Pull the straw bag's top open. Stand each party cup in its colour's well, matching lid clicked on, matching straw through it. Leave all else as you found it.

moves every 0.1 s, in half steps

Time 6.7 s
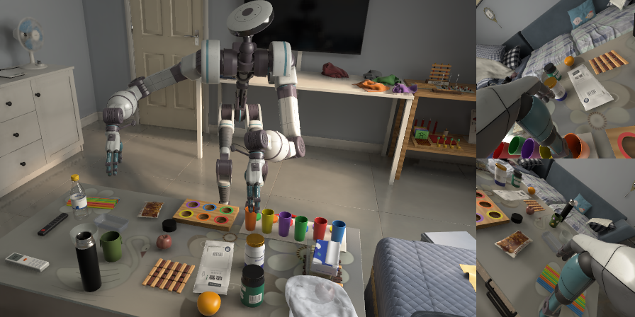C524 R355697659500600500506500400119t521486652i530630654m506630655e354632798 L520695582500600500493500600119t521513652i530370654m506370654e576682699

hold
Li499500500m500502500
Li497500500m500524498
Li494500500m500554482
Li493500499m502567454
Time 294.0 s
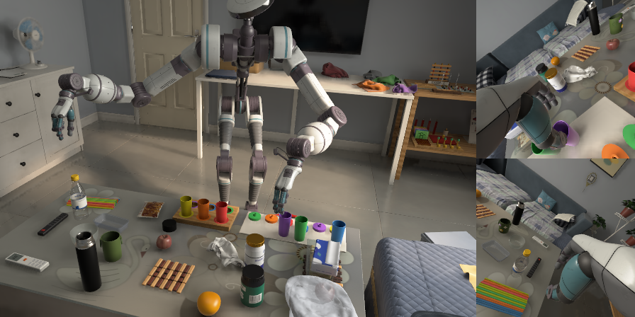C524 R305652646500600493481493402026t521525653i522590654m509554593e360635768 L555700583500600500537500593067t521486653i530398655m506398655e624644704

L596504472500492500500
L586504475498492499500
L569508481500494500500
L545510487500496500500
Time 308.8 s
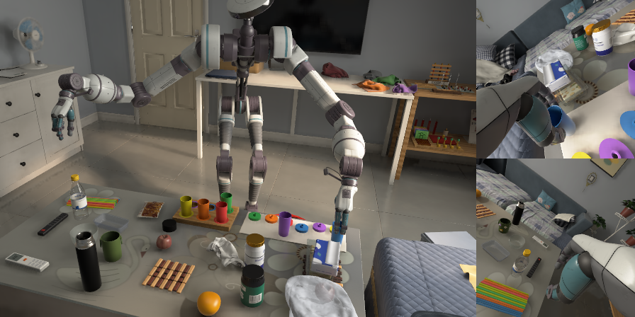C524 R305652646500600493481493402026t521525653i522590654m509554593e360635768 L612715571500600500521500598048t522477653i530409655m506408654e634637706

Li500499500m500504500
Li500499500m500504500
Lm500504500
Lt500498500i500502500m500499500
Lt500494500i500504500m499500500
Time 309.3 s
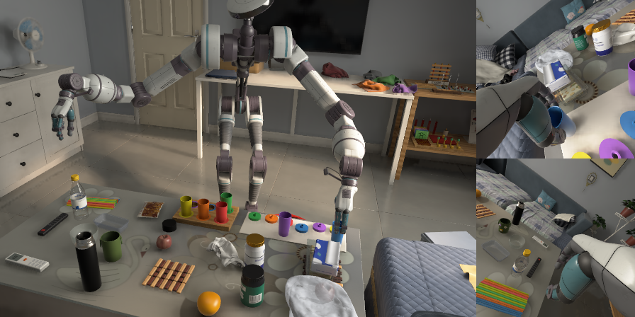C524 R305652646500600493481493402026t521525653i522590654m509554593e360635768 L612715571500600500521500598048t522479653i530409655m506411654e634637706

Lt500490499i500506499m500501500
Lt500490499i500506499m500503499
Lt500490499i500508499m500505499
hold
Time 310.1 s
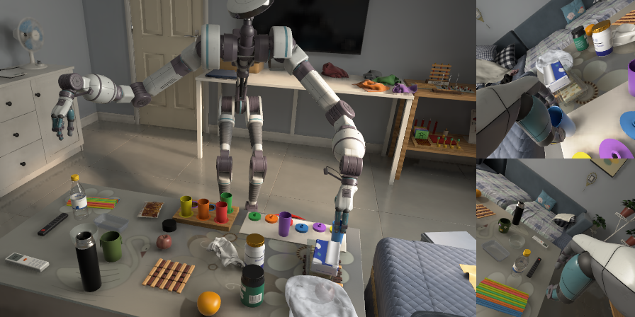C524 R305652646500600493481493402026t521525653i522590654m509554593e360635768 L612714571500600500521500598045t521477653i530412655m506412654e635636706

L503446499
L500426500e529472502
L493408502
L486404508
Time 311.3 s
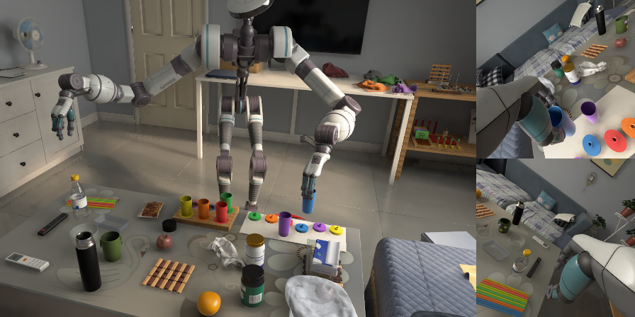C524 R305652646500600493481493402026t521525653i522590654m509554593e360635768 L577684585500600499541501591045t521477653i530412655m506412654e642631709

L397500543502520501500
L396500544500520500500
L396502544500518500500t502489498
L397500543502518501500
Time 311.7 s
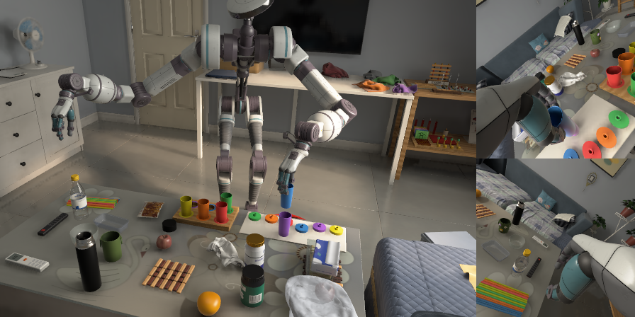C524 R305652646500600493481493402026t521525653i522590654m509554593e360635768 L555684595501600499553500585045t521477653i530411655m506412654e638635708

L397498543502520501500e472514483
L397498543499520502500e471512481
L397498543499520502500
L398500545502520501500
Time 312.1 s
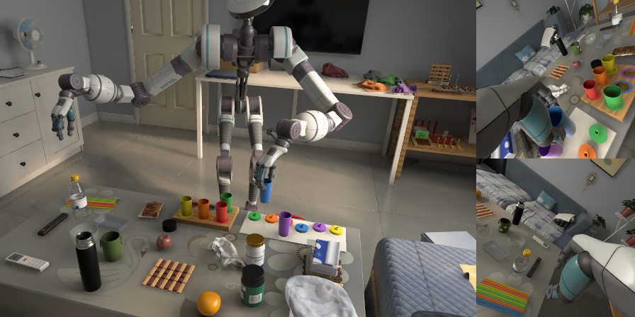C524 R305652646500600493481493402026t521525653i522590654m509554593e360635768 L532684604500600499565501576045t522477653i530411655m506412654e631639704

L396500544502520501500
L397500543500518500500
L398500543500518500500
L398500545502520501500
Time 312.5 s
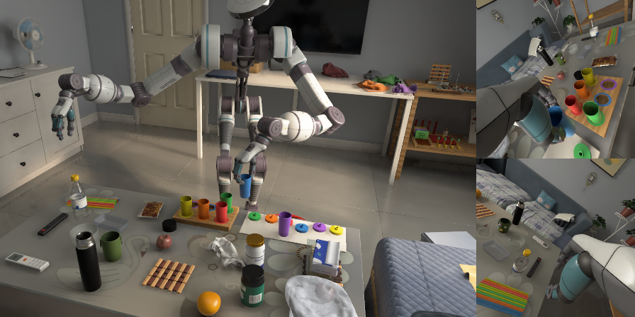C524 R305652646500600493481493402026t521525653i522590654m509554593e360635768 L510684613500600500575500566045t522477653i530411655m506412654e621643700

L397500543502520501500e448512474
L397500543499518502500t500490498m501503499e444510473
L397500543499518502500
L398502543500520500500
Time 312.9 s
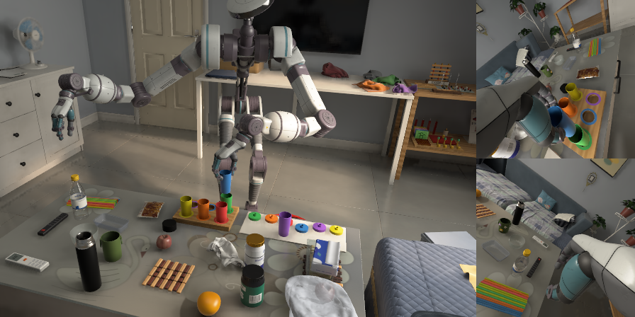C524 R305652646500600493481493402026t521525653i522590654m509554593e360635768 L488685622500600500584500555045t522477653i530411655m506411654e609646694

L411512537500518500500
L427526530500512500500
L449550522500508500500
L467564513499506502500
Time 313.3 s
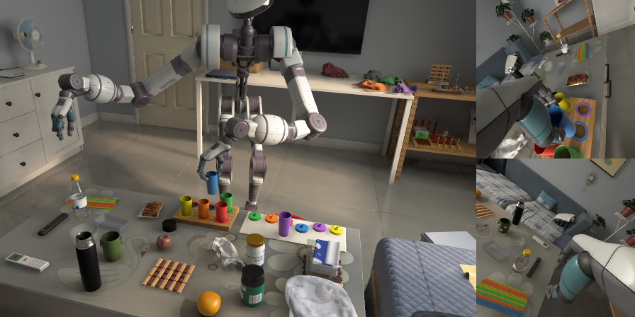C524 R305652646500600493481493402026t521525653i522590654m509554593e360635768 L474692628501600500588499547045t521477653i530411655m506411654e597649692

L487570506
L497564501
L500548500
L500532500e500504504
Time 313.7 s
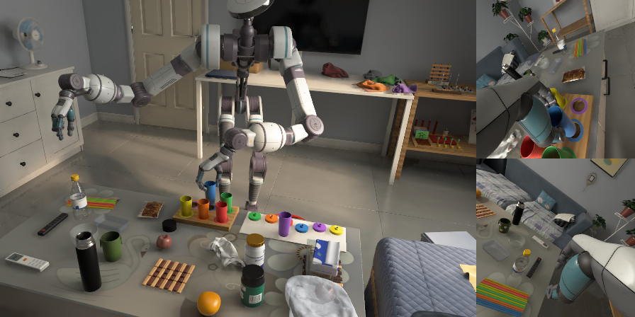C524 R305652646500600493481493402026t521525653i522590654m509554593e360635768 L473704629500600500589500546045t521477653i530411655m506411654e595654696

L500516500
hold
hold
hold
L499504502
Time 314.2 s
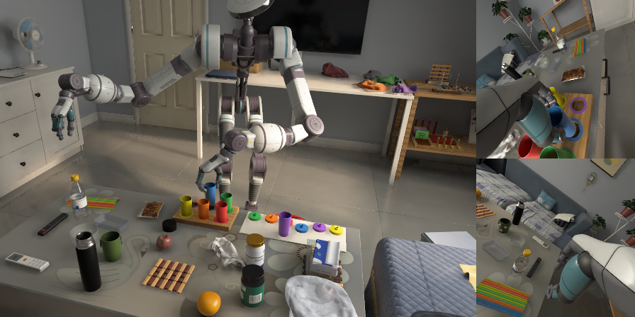C524 R305652646500600493481493402026t521525653i522590654m509554593e360635768 L473706629500600499589500546045t521477653i530411655m506411654e595654696

L497512501
L496520500
L494522500
L496524500
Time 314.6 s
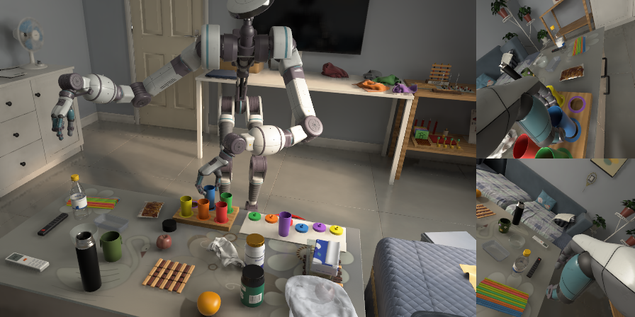C524 R305652646500600493481493402026t521525653i522590654m509554593e360635768 L472710629500600500589500546045t521477653i530411655m506411654e594655697

L497524501
L500520500
L500514500
L500508500
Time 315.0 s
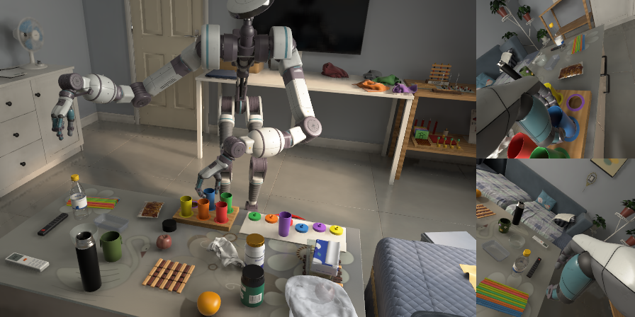C524 R305652646500600493481493402026t521525653i522590654m509554593e360635768 L472714629500600500589500546045t521477653i530411655m506411654e593656698

hold
hold
L500508500
L500514500t501492500i499505499
Lt500497500i500502500m500501500
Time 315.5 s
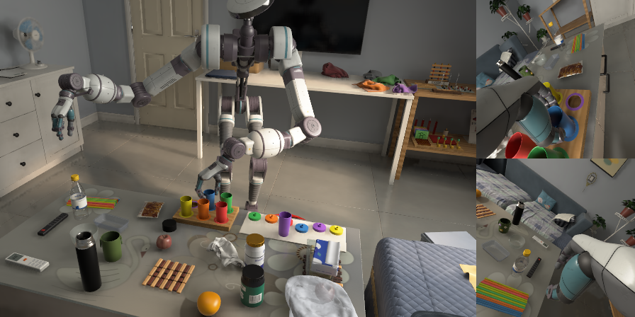C524 R305652646500600493481493402026t521525653i522590654m509554593e360635768 L472715629500600500589500546045t521477653i530411655m506411654e592656698

L500502500t500501500i500499500m500499500
hold
Li500499500m500499500
Lt500501500i500499500m500499500
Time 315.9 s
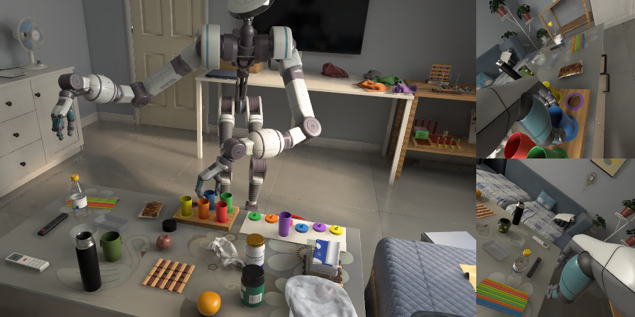C524 R305652646500600493481493402026t521525653i522590654m509554593e360635768 L472716629500600499589500546048t521479653i530410655m506410655e592656698

Lt500503500i500497500m500497500
Lt500507500i500492500m500492500
Li500491500m500492500
Lt500504500
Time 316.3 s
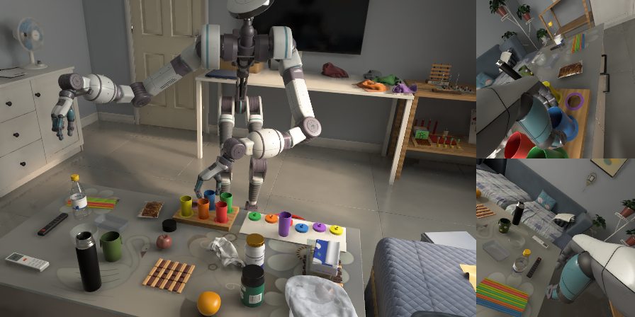C524 R305652646500600493481493402026t521525653i522590654m509554593e360635768 L472716629500600499589500546062t521485653i530402655m506402655e592656698

Lt500501500i500498499
Lt500498500
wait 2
L500490500
L500478500t500502500i500498500m500498500
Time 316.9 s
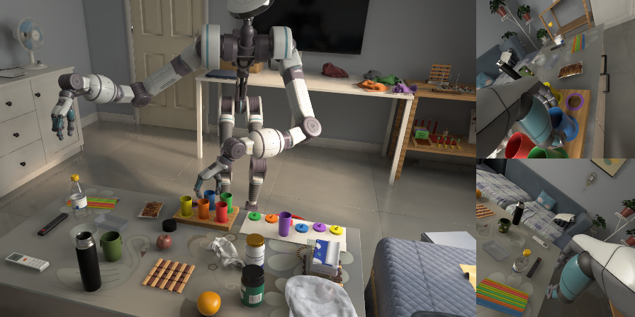C524 R305652646500600493481493402026t521525653i522590654m509554593e360635768 L472714629500600499589501546062t521483653i530401654m506401655e593656698

L503460499t500503500i500497500m500497500
L507448498
L521444489500494500500
L537450480500490500500
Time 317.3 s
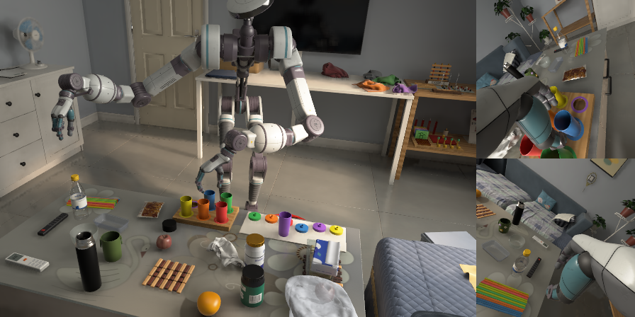C524 R305652646500600493481493402026t521525653i522590654m509554593e360635768 L475704627500600499587501549067t521486653i530398654m506398655e595654697

L561466469502486501500
L577482460502482501500e549484506
L590494454501478498500
L594498450500476500500
